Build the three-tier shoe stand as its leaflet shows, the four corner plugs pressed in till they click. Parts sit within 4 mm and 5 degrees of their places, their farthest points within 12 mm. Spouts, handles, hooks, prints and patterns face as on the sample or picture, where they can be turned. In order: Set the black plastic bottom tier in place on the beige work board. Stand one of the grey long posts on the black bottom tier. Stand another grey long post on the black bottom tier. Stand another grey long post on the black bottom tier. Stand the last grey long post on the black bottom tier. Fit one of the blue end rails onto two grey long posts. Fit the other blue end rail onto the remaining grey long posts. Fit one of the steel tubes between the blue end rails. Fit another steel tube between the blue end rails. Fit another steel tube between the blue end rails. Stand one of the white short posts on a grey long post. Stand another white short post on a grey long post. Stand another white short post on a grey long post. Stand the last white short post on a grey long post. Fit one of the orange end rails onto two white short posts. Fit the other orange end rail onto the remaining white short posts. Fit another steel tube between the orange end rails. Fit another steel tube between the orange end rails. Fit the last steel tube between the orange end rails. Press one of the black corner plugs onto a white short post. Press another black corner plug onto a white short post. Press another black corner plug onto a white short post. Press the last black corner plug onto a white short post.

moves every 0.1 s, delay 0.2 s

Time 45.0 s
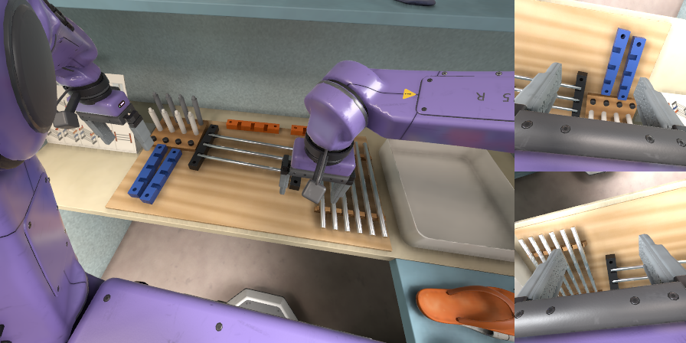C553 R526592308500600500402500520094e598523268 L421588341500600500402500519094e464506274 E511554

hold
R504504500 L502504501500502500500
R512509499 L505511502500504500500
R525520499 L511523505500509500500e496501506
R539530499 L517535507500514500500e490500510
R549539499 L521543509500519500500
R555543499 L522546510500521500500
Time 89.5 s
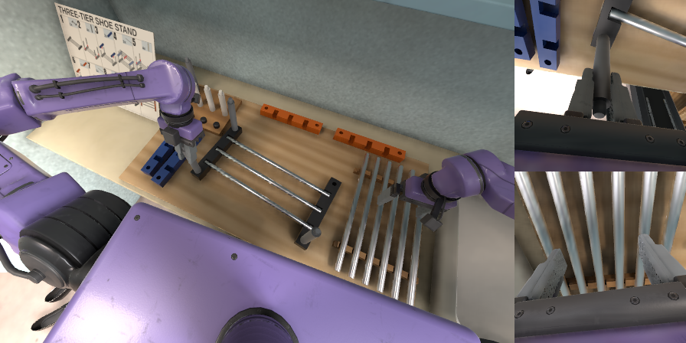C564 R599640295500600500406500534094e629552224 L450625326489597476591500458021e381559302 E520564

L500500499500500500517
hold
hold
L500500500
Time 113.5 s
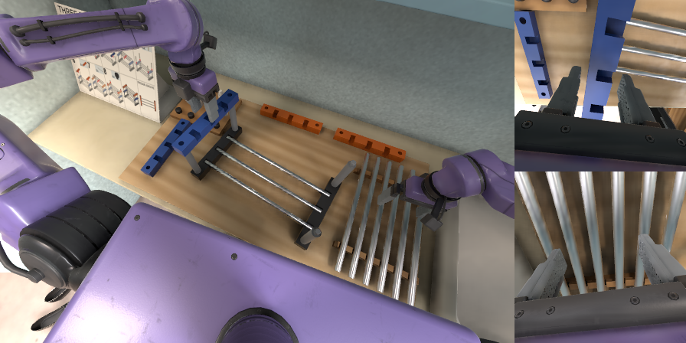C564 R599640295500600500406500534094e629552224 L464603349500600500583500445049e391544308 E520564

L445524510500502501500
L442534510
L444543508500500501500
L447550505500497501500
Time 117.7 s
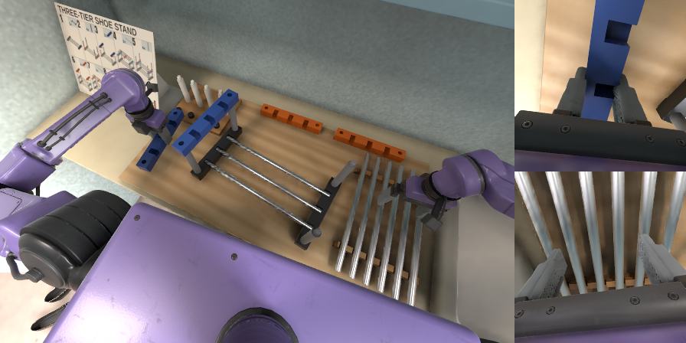C564 R600640295500600500406500534094e629552224 L420639353501600501596500472036e375590282 E520564

L507450493500475500500
L509453491500475500500
L512456489500475500500
L515459487499475500500
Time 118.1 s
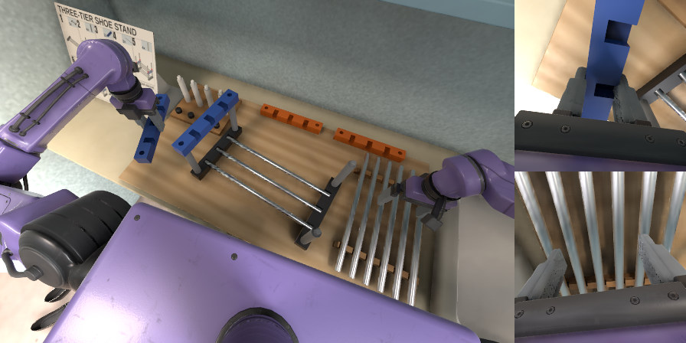C564 R600640295500600500406500534094e630552224 L421622352500600500600500500036e375584283 E520564

L518462486499475500500
L521465484499475500500
L524468482500475500500
L526472480500475500500
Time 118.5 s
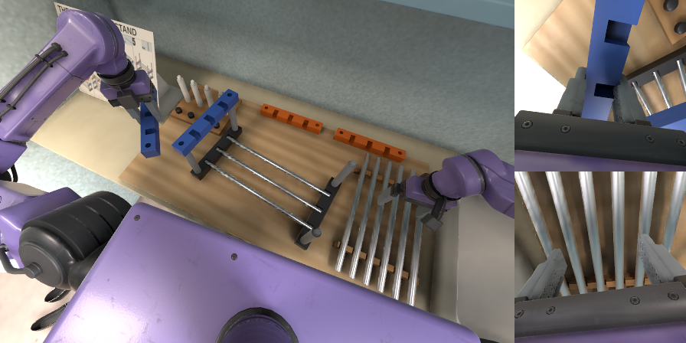C564 R600640295500600500406500534094e630552224 L426609348500600500596500528036e374579286 E520564

L528475479500475500500
L529478478499475500500
L531481478499475500500
L533483478499475500500
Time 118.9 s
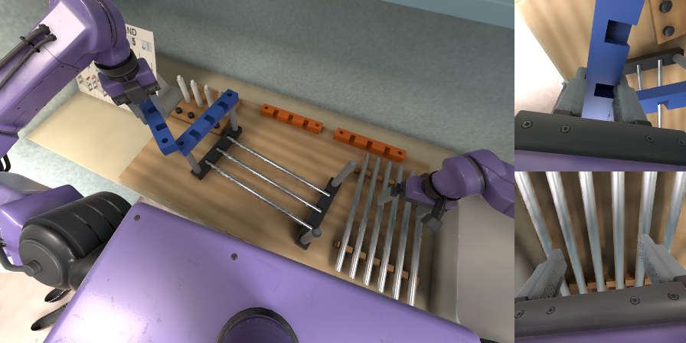C564 R600640295500600500406500534094e629552224 L435599341500600501584500555036e375574289 E520564

L534486478500475500500
L535487477500475500500
L536489477500474500500
L537490477500475499500
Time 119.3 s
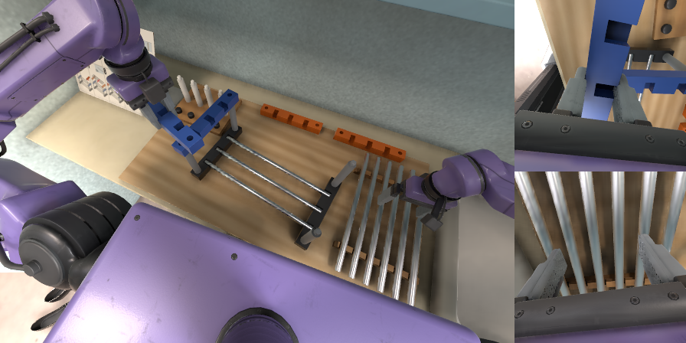C564 R600640295500600500406500534094e629552224 L447593333499600500562500579036e377566295 E520564

L539492477500475499500
L540493477500475499500
L541493476500475500500
L543494476500475500500
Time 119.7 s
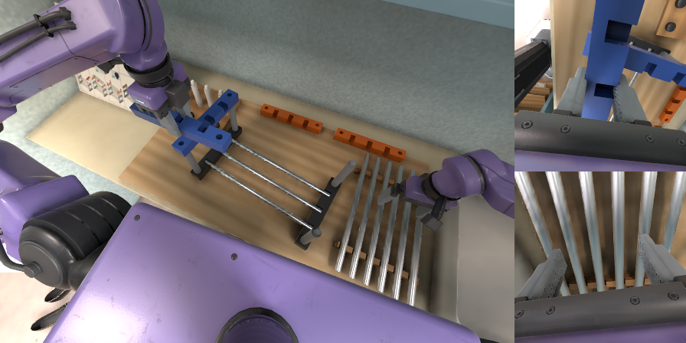C564 R600640295500600500406500534094e629552224 L460590325499600500537500593036e382557302 E520564

L544496476500475499500
L546497476500475499500
L548498476500475499500
L551498476500475499500e546461519
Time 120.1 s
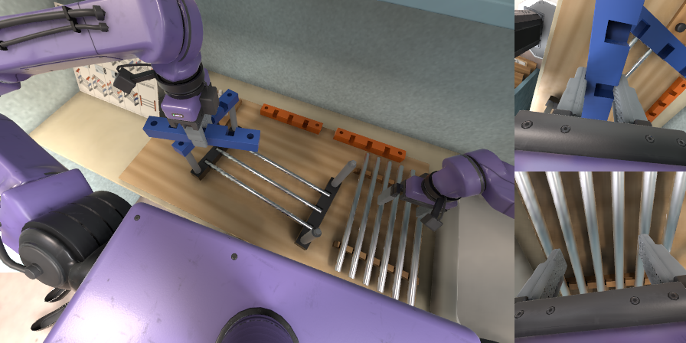C564 R599640295500600500406500534094e629552224 L472589318499600500512500599036e389547308 E520564

L554499475500475499500
L557501475499476499500
L559502475499476499500
L562503475500476499500e566466506
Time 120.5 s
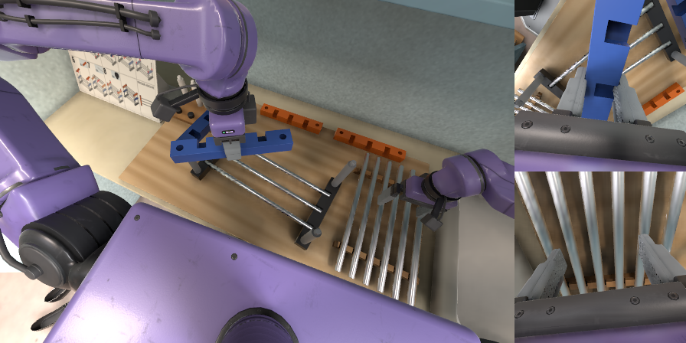C564 R600640295500600500406500534094e629552224 L489589310499600500483499599036e404534314 E520564

L564505476500475498500e570471501
L567507476500475498500e573475497
L569510479500475498500e575480492
L570513481500475499500e576486488
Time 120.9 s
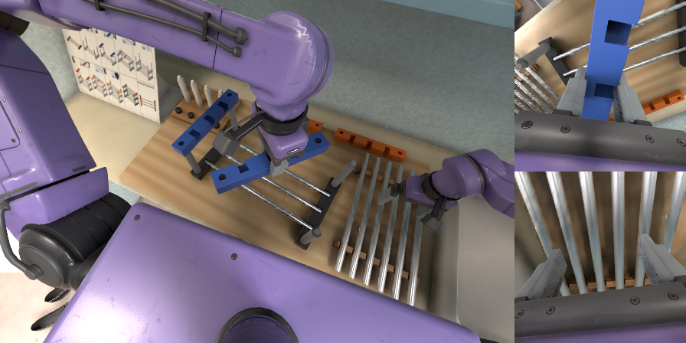C564 R599640295500600500406500534094e629552224 L509590302498600500456500590036e425521316 E520564

L569518485500476499500e574494486
L566523488501476499500e570500485
L556529493501478498500
L543534497501481498500
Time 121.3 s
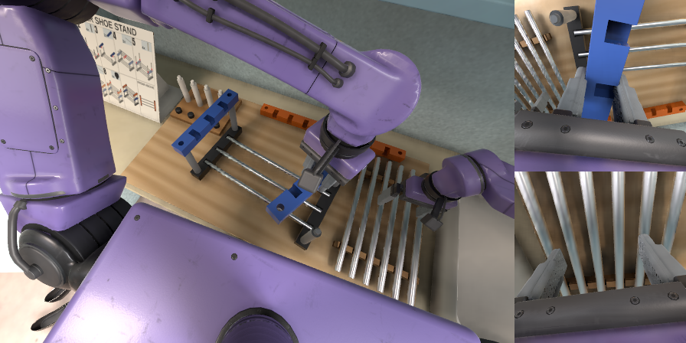C564 R599640295500600500406500534094e629552224 L534596295498600499430499572036e456516312 E520564

L527533500500486498500
L514527502500490499500
L506516502500494499500
hold
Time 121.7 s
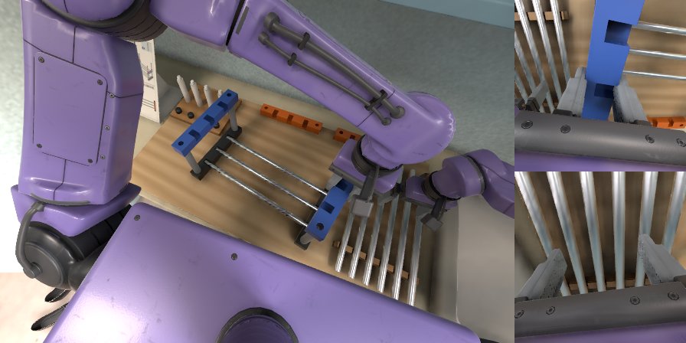C564 R599640295500600500406500534094e629552224 L545607294499600499418500557036e470519309 E520564

hold
L500500500
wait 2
L499500500
L498502501
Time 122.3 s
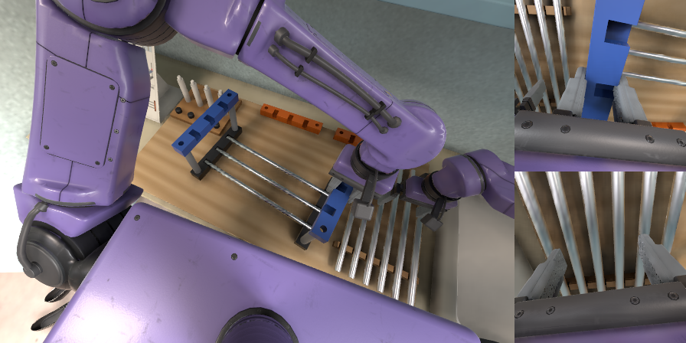C564 R599640295500600500406500534094e629552224 L546609294500600500417500555036e471519309 E520564

L498503501
L499505501
L500505500
L500506500
L500506500
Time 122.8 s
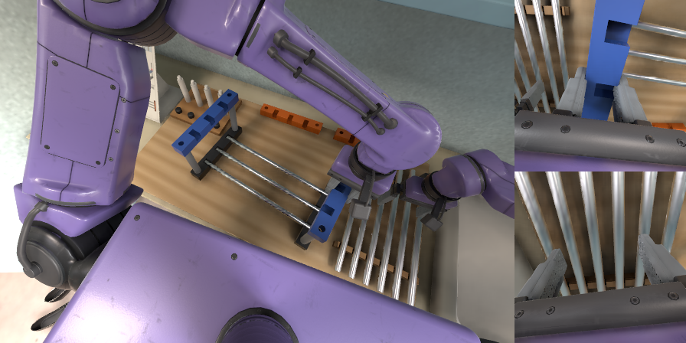C564 R599640295500600500406500534094e629552224 L546610295500600500417500555036e471519309 E520564

L499506500
L500507501e502506505
L500508501499501501500e503507505
L500510502
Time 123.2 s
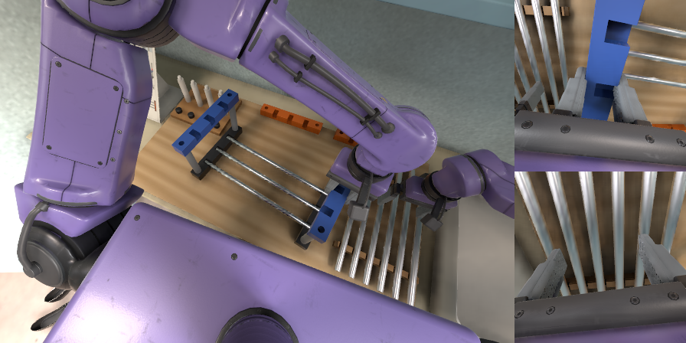C564 R600640295500600500406500534094e630552224 L546611295500600500417500555036e472520309 E520564

L500511502
L500512503
L500510502
L500508502500500501500
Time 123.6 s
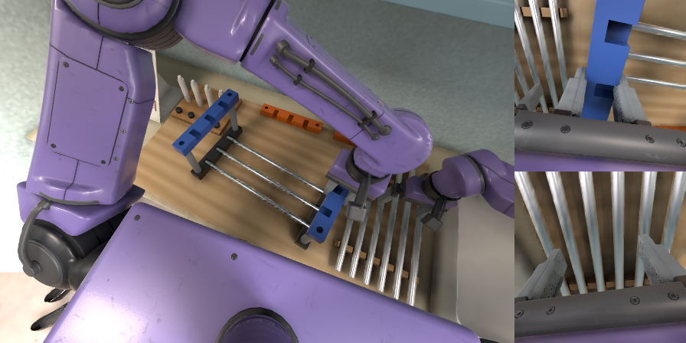C564 R600640295500600500406500534094e630552224 L546613294499600499417500556036e472521310 E520564

L501506503
L501504503
L501502503500500500500
L501501503
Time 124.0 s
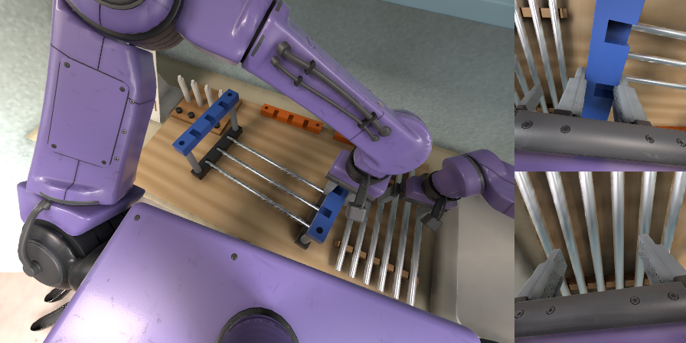C564 R600640296500600500406500534094e630552224 L546613294499600499417500556036e473521310 E520564

hold
hold
L501501502
hold
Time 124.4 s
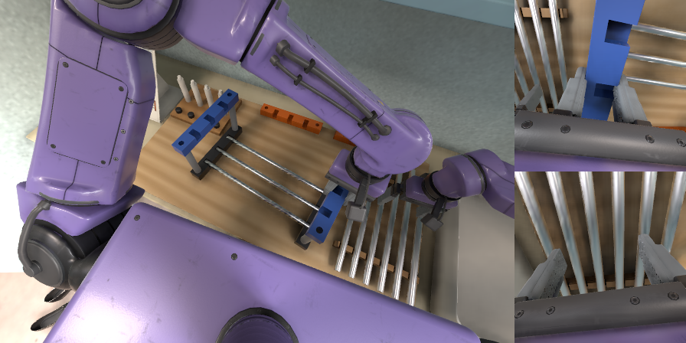C564 R600640295500600500406500534094e630552224 L546613294499600499417500556036e472521310 E520564

hold
L502501503500499500500
L503501505
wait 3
L501503503502499499513
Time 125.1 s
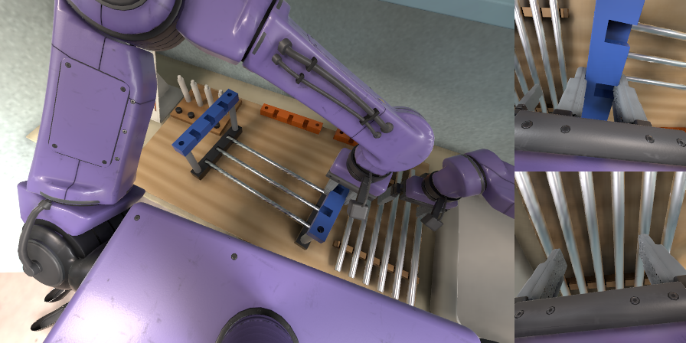C564 R600640295500600500406500534094e630552224 L546613295499600498417500555036e473521311 E520564

hold
L501502501
hold
L499499499500500500500
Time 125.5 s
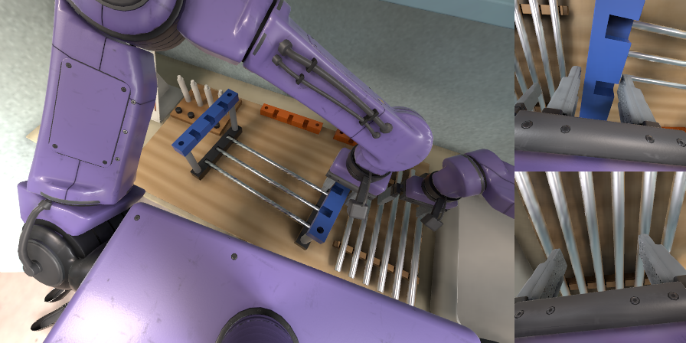C564 R599640295500600500406500534094e629552224 L546613295499600499416500555049e473521310 E520564

hold
hold
hold
R495501498500501500460 L500492500
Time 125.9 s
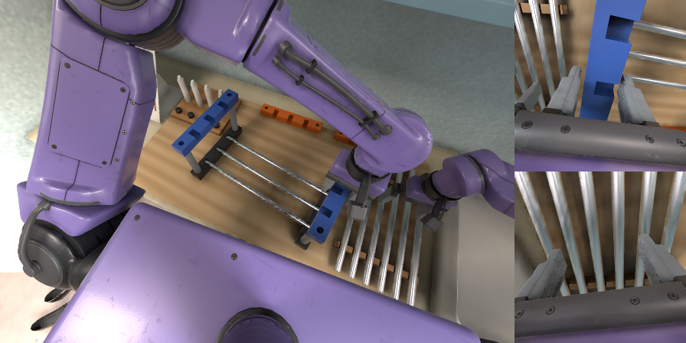C564 R600640295500600500406500534094e630552224 L546613295499600499416500555049e473521310 E520564

R488503495500502500460 L500483499
R480505491500505500460 L500473500e491492498
R475507489500506500473 L498468501e488492498
R477509490500506500500 L492470506
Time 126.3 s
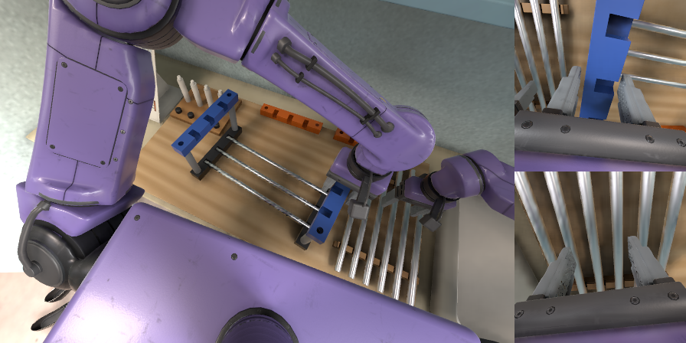C564 R597640294500600500406500535052e629552224 L546610295499600499416500555049e471519309 E520564

R483509493500504500500 L485475512
R491507496 L472481522
L461485531e456495513
L451490538e447499516
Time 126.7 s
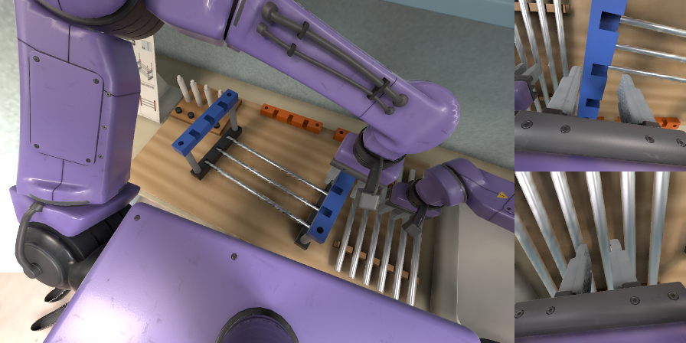C564 R591643291500600500409500541027e629552226 L543600297500600499416500555049e464516310 E520564

L446493540499501501500e443503516
L443496542e442506513
L443498541e442509509
L442500540499501501500e442512506
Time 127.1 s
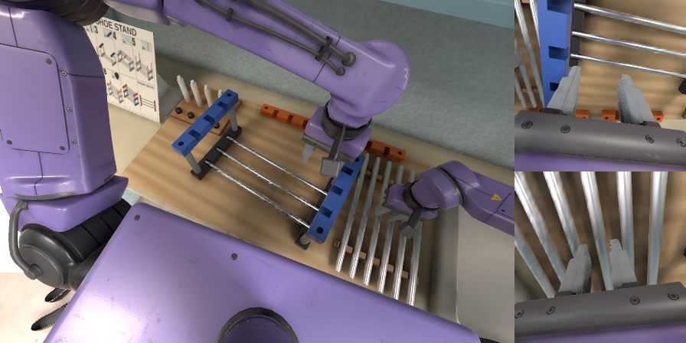C564 R590644291500600500409500541027e629552226 L528597309500600499417500555049e446517315 E520564

L442502539e443515503
L441502539e444517501
L441503539e446520498
L440504539500500501500e448522495
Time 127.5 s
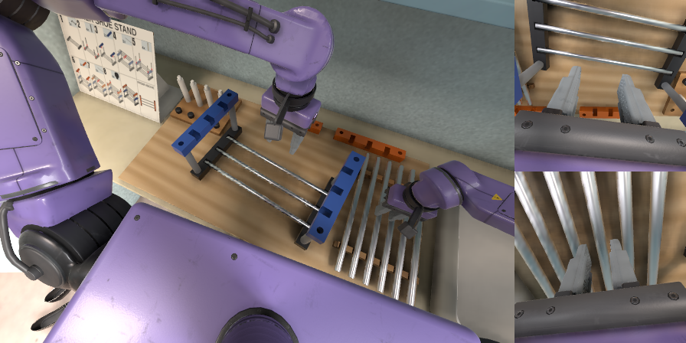C564 R590644291500600500409500541027e629552226 L511597321499600498417501556049e431520316 E520564

L440506538e450525493
L440507538e452527491
L440508538e455529490
L440509537e458531488
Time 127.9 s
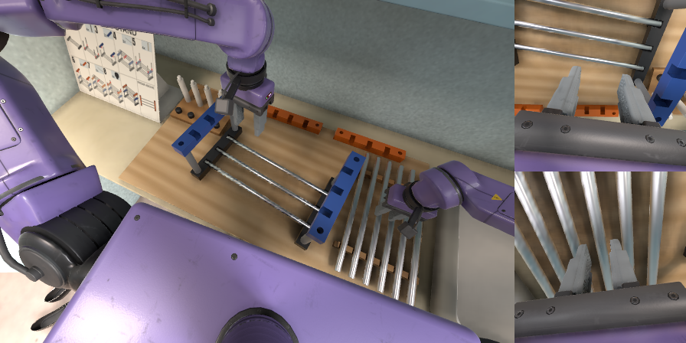C564 R590644291500600500409500541027e629552226 L489598335499600497417501556049e408530314 E520564

L440510537501500501500e461533487
L440512537
L440513537502499501500
L440515536
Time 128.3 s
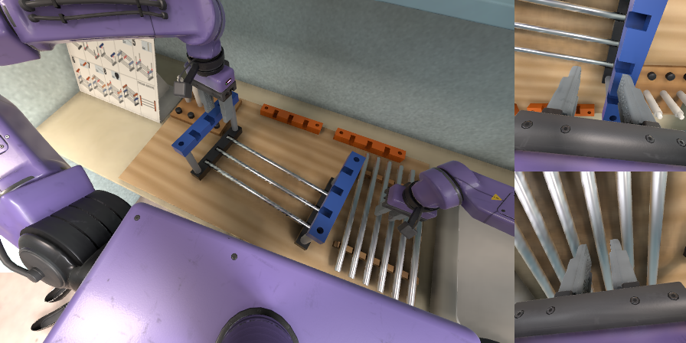C564 R590644291500600500409500541027e629552226 L470601348499600497417501556049e394540310 E520564

L441517536502499500500
L441519535
L442522535501499500500
L444524534
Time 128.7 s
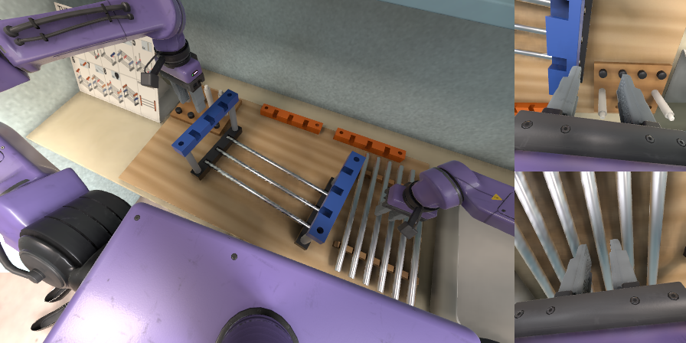C564 R590644291500600500409500541027e629552226 L450606359500600499417501555049e386551305 E520564

L448526532
L458523527
L469519520501500501500
L482511512
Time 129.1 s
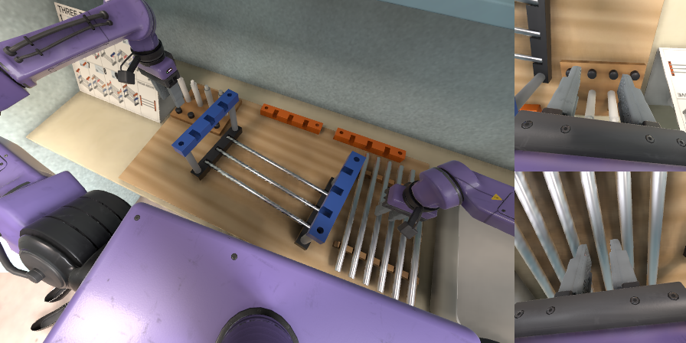C564 R590644291500600500409500541027e630552226 L434613369501600499416501555049e383556303 E520564

hold
hold
hold
hold
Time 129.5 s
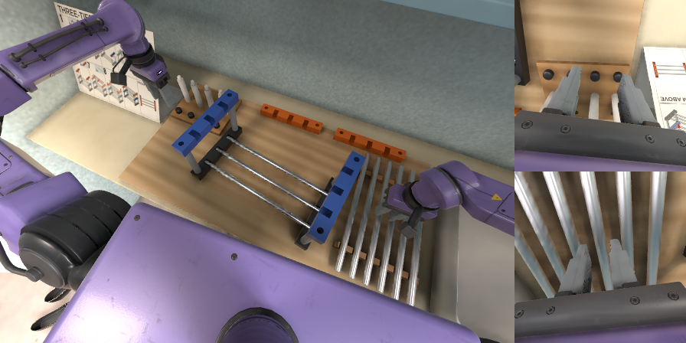C564 R590644291500600500409500541027e629552226 L426618374500600500416500555049e382558303 E520564

R499509500500501500500
R499518500
R499523499
R500522500
R500515500
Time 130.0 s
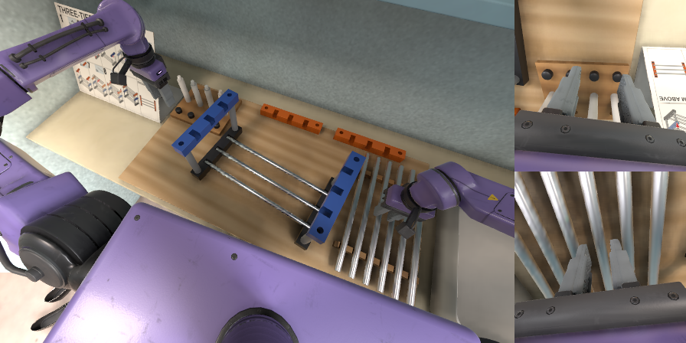C564 R590646291500600500409500542027e629553228 L426618374500600500416500555049e382558303 E520564

hold
hold
R500500499500500500473
hold
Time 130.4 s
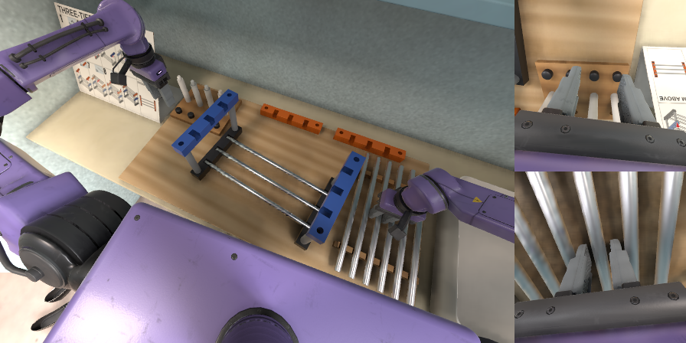C564 R590652291500600500409500542027e629554231 L426618374500600500416500555049e382558303 E520564

R500500500
hold
R500500500
hold
hold
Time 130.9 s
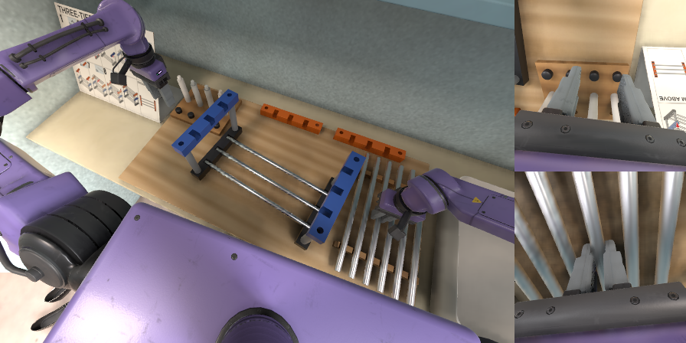C564 R590652291500600500409500542015e629554231 L426618374500600500416500555049e382558303 E520564

R500494500
R500485500500501500500
R500471500500504500500
R499459501500509500500
R497446502500514500500
R493437503499518500500
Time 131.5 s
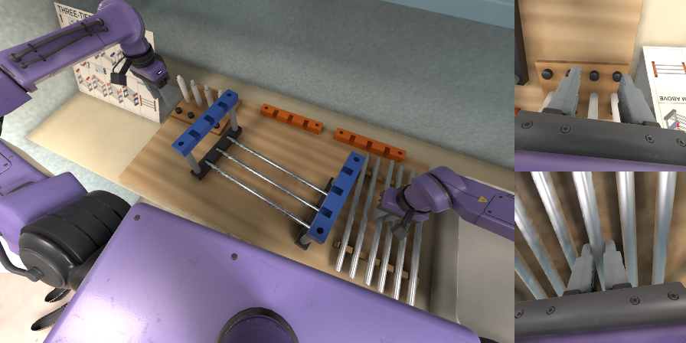C564 R590648291500600500410500543015e629553229 L426618374500600500416500555049e382558303 E520564

R489432505499521500500
R483432507499522500500
R476435509499523501500
R471438512499524501500
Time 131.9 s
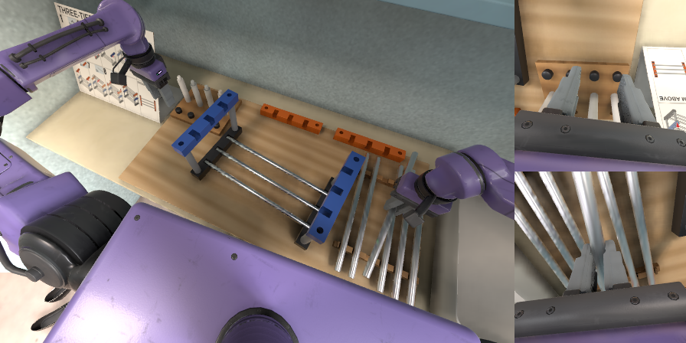C564 R588629292500600500420500559015e628549223 L426618374500600500416500555049e382558303 E520564

R465444514500524501500
R461449517500524501500
R457456518500524501500
R455462520500524501500
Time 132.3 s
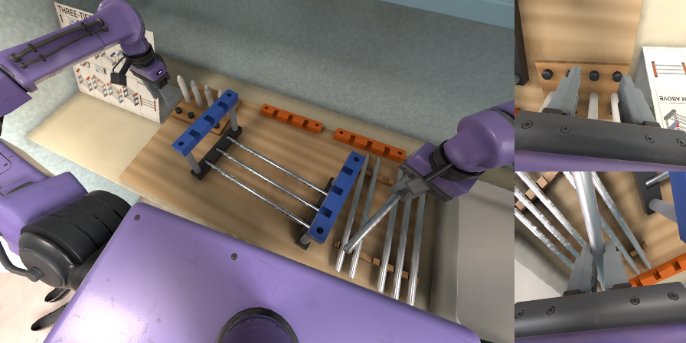C564 R580608296499600499439500579015e625539226 L426618374500600500416500555049e382558303 E520564

R453468522500524501500
R452473523500524501500
R451478525500524501500
R451483525500524501500
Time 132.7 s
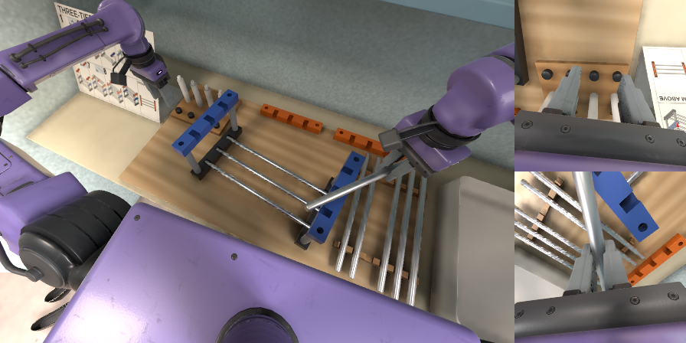C564 R565594302499600499463500593015e617529237 L426618374500600500416500555049e382558303 E520564

R450487527500524501500
R450491528501525501500
R450495529501525501500
R451500530501524501500
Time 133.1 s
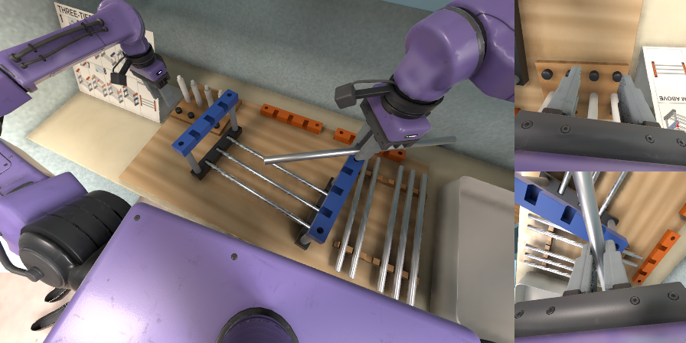C564 R549588310498600499490501599015e607522249 L426618374500600500416500555049e382558303 E520564

R451505532501524502500
R451510533501524502500
R452518534501524501500
R455526533501523501500
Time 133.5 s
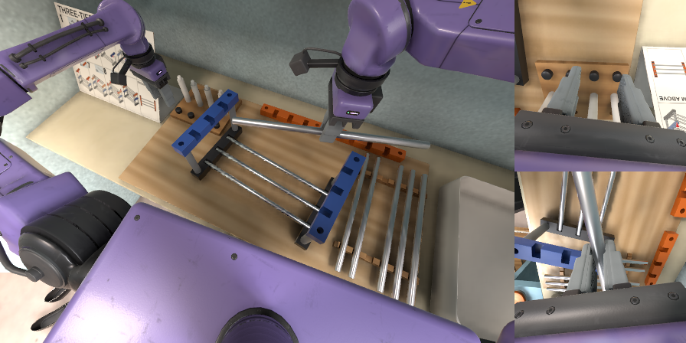C564 R531587321497600500521501598015e591520265 L426618374500600500416500555049e382558303 E520564

R462535530501521501500
R471539524501519501500
R483536515501514500500
R492529508501509500500
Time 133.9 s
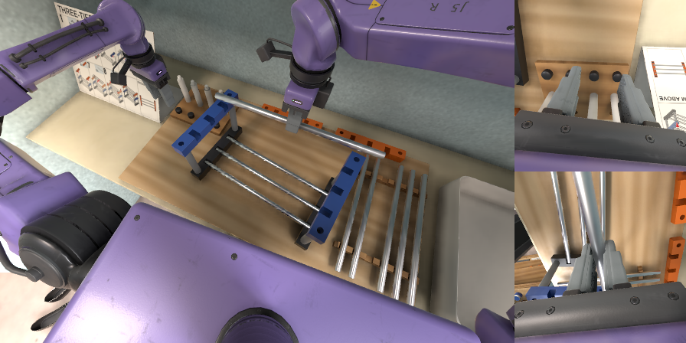C564 R517596331497600501546501589015e579525276 L426618374500600500416500555049e383558303 E520564

R497518504
R499509501
hold
hold
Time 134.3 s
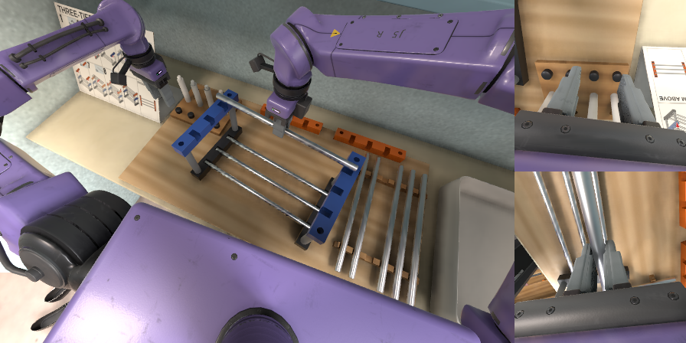C564 R514604334497600501555500584015e576528279 L426618374500600500416500555049e382558303 E520564

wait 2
R500500500500501500500
R499501500
R499504500
R499506500
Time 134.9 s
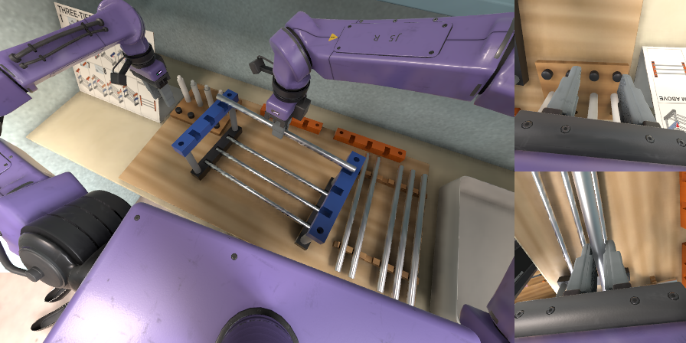C564 R513605334497600502555500583015e576528280 L426618374500600500416500555049e382558303 E520564

R500507500
R500507500
R501507499
R501507499
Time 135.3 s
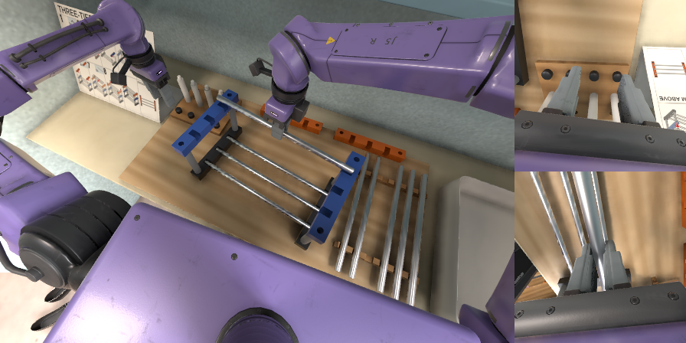C564 R513607334497600502556500583015e576529280 L426618374500600500416500555049e382558303 E520564

R501507499501500501500
R501507500501500501500
R501507500500500500500
R501507500499500499500
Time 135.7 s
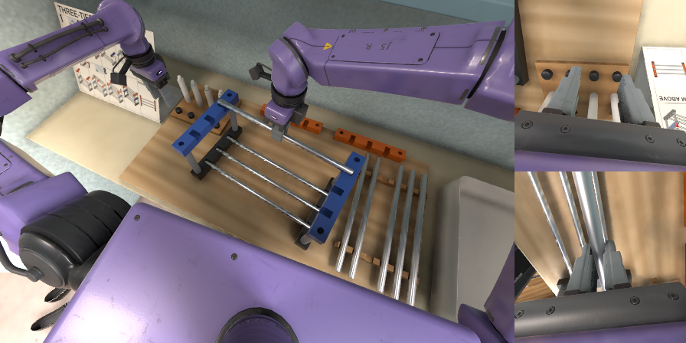C564 R513609334498600501555500583015e576530281 L426618374500600500416500555049e383558303 E520564

R501508500499500498500
R500508500499500498500
R501510500
R501512500
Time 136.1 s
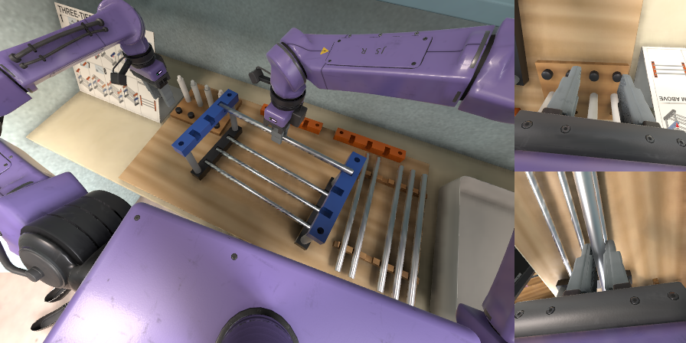C564 R514611334499600501556500583015e575531282 L426618374500600500416500555049e383558303 E520564

R501514500498500499500
R501515500
R501512500
R501508500
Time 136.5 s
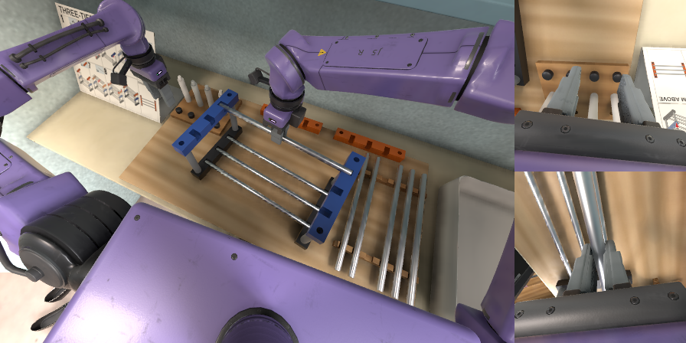C564 R513612334499600501556500583015e575531283 L426618374500600500416500555049e383558304 E520564

R501505500
R501503500e498498499
R501501500
R501500500500500500500
